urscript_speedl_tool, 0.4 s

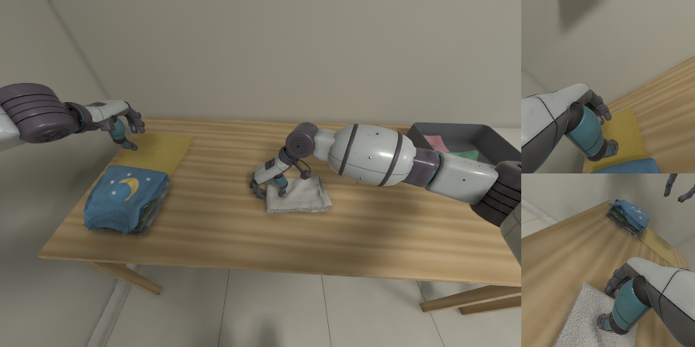R 38 590 420, 15 99 0, -99 15 5, 48, tips 22 24 153, 30 92 154, 6 92 154. L -388 381 486, -1 97 26, 4 26 -97, 44, tips 21 -26 153, 30 -90 154, 6 -91 154. Base. Head 0 49. Camera 1396, 0 75 66, 100 0 0

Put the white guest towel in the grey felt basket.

speedl(in_tool([0.000, -0.004, 0.004, 0.03, 0.00, 0.00]), a=5) # right
rq_move(173) # right
set_thumb([-0.001, 0.013, -0.001]) # right
set_index([0.000, -0.009, 0.000]) # right
set_middle([0.000, -0.012, 0.000]) # right
speedl(in_tool([0.000, 0.000, 0.000, 0.00, 0.00, 0.00]), a=5) # left
rq_move(159) # left
set_thumb([0.000, 0.000, 0.000]) # left
set_index([0.000, 0.000, 0.000]) # left
set_middle([0.000, 0.000, 0.000]) # left
set_base([0.000, 0.000, 0.000])
set_head([0.00, 0.00])
